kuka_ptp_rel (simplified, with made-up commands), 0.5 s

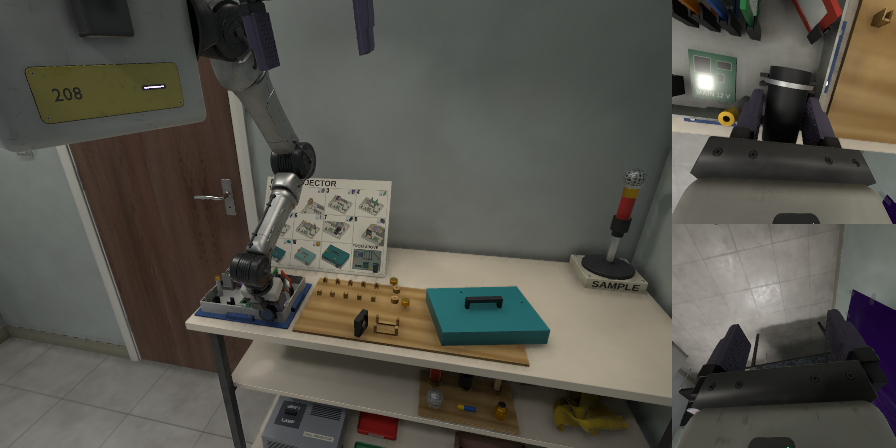R joints 100 14 -81 104 -81 91 -23, 437 51 651, 5 14 -99, 91 40 11, 94. L joints -8 39 -71 99 7 -87 5, 56 263 47, -18 42 -89, 92 39 0, 48. Torso joints 692. Base. Camera 702 -264 640, -56 72 -41, 80 60 -4

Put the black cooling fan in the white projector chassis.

R: PTP_REL {A1 0.02, A2 0.01, A3 0.00, A4 -0.05, A5 -0.01, A6 0.02, A7 -0.05}
L: PTP_REL {A1 1.90, A2 4.57, A3 0.24, A4 10.85, A5 2.66, A6 -6.97, A7 -0.50}
